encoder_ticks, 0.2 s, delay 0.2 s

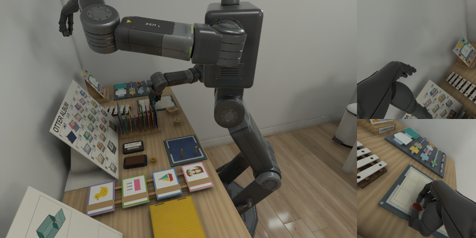R joints 14 26 -44 109 -8 -106 109, 380 -210 815, 11 8 -99, 40 -91 -3, 7, tips 18 32 106, 18 63 108, 6 44 68, -10 42 60, -21 40 54. L joints 99 11 -66 75 60 -95 55, 562 -6 1268, 1 -5 -100, -100 6 -1, 96, tips 15 12 123, 21 -106 124, 4 -106 125, -13 -107 122, -28 -104 102. Torso joints 385. Base. Camera 41 830 1419, 15 -83 -54, -99 -15 -5
2203,2345,1542,3292,1955,842,3289,7,18,32,106,18,63,108,6,44,68,-10,42,60,-21,40,54,3171,2169,1300,2902,2730,972,2677,96,15,12,123,21,-106,124,4,-106,125,-13,-107,122,-28,-104,102,385,0,0,2048

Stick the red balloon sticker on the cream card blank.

2206,2340,1543,3267,1971,852,3271,3,18,34,105,19,61,107,6,44,68,-10,42,60,-21,40,54,3171,2170,1300,2904,2731,971,2678,96,15,12,123,21,-106,124,4,-106,125,-13,-107,122,-28,-104,102,385,0,0,2048
